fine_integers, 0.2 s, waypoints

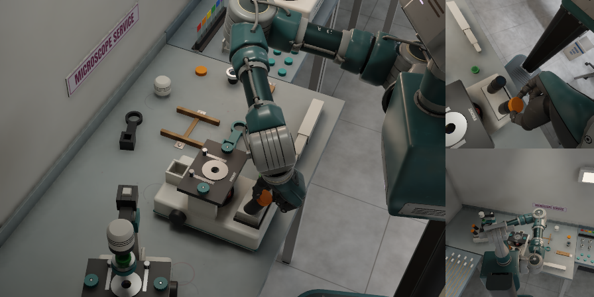R 323 27 152, 42 -13 -90, -89 -24 -39, 16, tips 15 25 124, 15 67 125, 6 46 62, -10 42 56, -22 42 51. Base. Camera 385 862 1186, 3 -68 -73, -99 -9 5
32334,2663,15187,-22648,18207,-6319,1592,1523,2542,12392,1524,6715,12484,646,4553,6246,-1049,4222,5605,-2208,4217,5086,0,0,0

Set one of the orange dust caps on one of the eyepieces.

32433,2564,14868,-22645,18207,-6317,76,1654,4124,11983,1791,5286,12068,648,4507,6281,-1068,4239,5573,-2168,4222,5095,14,2,-2
